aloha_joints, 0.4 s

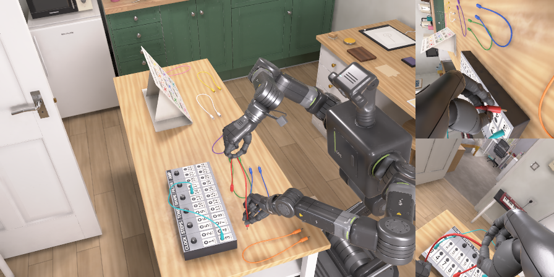R joints 136 13 -88 79 84 -82 59, 559 32 355, 15 3 -99, 97 17 15, 0, tips 17 40 107, 19 51 108, 7 45 63, -11 43 56, -22 42 51. L joints 121 48 -111 111 100 -32 -60, 542 93 112, 66 -8 -74, 25 96 12, 0, tips 14 -38 124, 25 -57 126, 6 -50 124, -10 -42 56, -22 -41 51. Torso joints 175. Base. Camera 887 928 1213, -20 -75 -63, -95 31 -6
[2.118, 0.833, -1.938, 1.943, 1.749, -0.558, -1.053, 0.00, 0.014, -0.038, 0.124, 0.025, -0.057, 0.126, 0.006, -0.050, 0.124, -0.010, -0.042, 0.056, -0.022, -0.041, 0.051, 2.377, 0.220, -1.530, 1.372, 1.468, -1.432, 1.025, 0.00, 0.017, 0.040, 0.107, 0.019, 0.051, 0.108, 0.007, 0.045, 0.063, -0.011, 0.043, 0.056, -0.022, 0.042, 0.051, 0.175, 0.000, 0.000, 0.000]

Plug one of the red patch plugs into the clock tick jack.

[2.040, 0.778, -1.776, 1.732, 2.000, -0.563, -1.125, 0.00, 0.017, -0.052, 0.119, 0.022, -0.045, 0.122, 0.006, -0.046, 0.122, -0.010, -0.043, 0.055, -0.021, -0.042, 0.051, 2.383, 0.164, -1.517, 1.136, 1.399, -1.349, 0.859, 0.01, 0.021, 0.061, 0.092, 0.024, 0.031, 0.092, 0.007, 0.045, 0.063, -0.011, 0.043, 0.056, -0.022, 0.042, 0.051, 0.174, 0.000, 0.000, 0.000]
